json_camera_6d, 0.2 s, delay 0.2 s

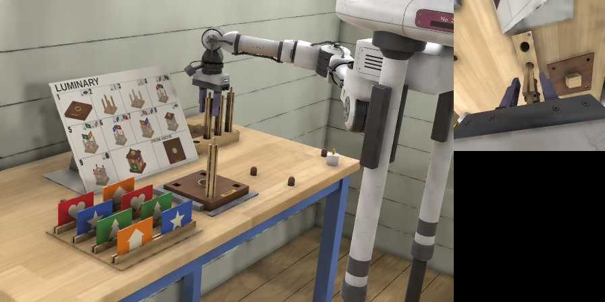R -56 -127 1978, -8 94 33, -79 -26 56, 40. Base. Camera 1509, 7 -94 -33
{"arm": {"position": [-0.056, -0.127, 1.978], "rotation": [-0.609, 0.215, -0.764, -0.790, -0.260, 0.556], "gripper": 0.040}, "base": [0.000, 0.000, 0.000]}

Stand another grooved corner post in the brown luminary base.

{"arm": {"position": [-0.056, -0.127, 1.978], "rotation": [-0.608, 0.215, -0.764, -0.790, -0.260, 0.556], "gripper": 0.000}, "base": [0.000, 0.000, 0.000]}
